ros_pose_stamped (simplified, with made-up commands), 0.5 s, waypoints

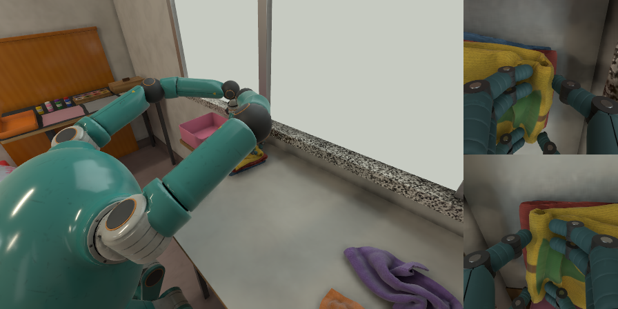R 662 -36 70, 20 -2 -98, -96 18 -20, 19, tips 0 -19 145, 12 17 146, -12 18 146. L 689 65 73, 21 -4 -98, 96 -16 21, 19, tips 0 19 146, 12 -17 147, -12 -17 147. Base. Camera 56 -584 598, 54 63 -56, 72 -68 -8
right_pose: {position: {x: 0.6616, y: -0.0361, z: 0.0702}, orientation: {x: -0.635, y: 0.766, z: -0.073, w: 0.072}}
right_gripper: {position: 0.0191}
right_thumb: {thumb_x: 0.0000, thumb_y: -0.0187, thumb_z: 0.1455}
right_index: {index_x: 0.0115, index_y: 0.0172, index_z: 0.1463}
right_middle: {middle_x: -0.0115, middle_y: 0.0176, middle_z: 0.1465}
left_pose: {position: {x: 0.6889, y: 0.0650, z: 0.0729}, orientation: {x: 0.760, y: 0.641, z: 0.068, w: 0.083}}
left_gripper: {position: 0.0189}
left_thumb: {thumb_x: 0.0000, thumb_y: 0.0189, thumb_z: 0.1455}
left_index: {index_x: 0.0115, index_y: -0.0170, index_z: 0.1465}
left_middle: {middle_x: -0.0115, middle_y: -0.0172, middle_z: 0.1466}
base: {forward: 0.0000, left: 0.0000, turn_left: 0.000}

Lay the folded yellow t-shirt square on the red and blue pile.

right_pose: {position: {x: 0.6601, y: -0.0347, z: 0.0782}, orientation: {x: -0.632, y: 0.761, z: -0.105, w: 0.099}}
right_gripper: {position: 0.0318}
right_thumb: {thumb_x: 0.0000, thumb_y: -0.0227, thumb_z: 0.1456}
right_index: {index_x: 0.0115, index_y: 0.0214, index_z: 0.1465}
right_middle: {middle_x: -0.0115, middle_y: 0.0281, middle_z: 0.1455}
left_pose: {position: {x: 0.6889, y: 0.0650, z: 0.0809}, orientation: {x: 0.755, y: 0.638, z: 0.094, w: 0.118}}
left_gripper: {position: 0.0284}
left_thumb: {thumb_x: 0.0000, thumb_y: 0.0231, thumb_z: 0.1457}
left_index: {index_x: 0.0115, index_y: -0.0215, index_z: 0.1464}
left_middle: {middle_x: -0.0115, middle_y: -0.0216, middle_z: 0.1464}
base: {forward: 0.0003, left: 0.0002, turn_left: 0.000}
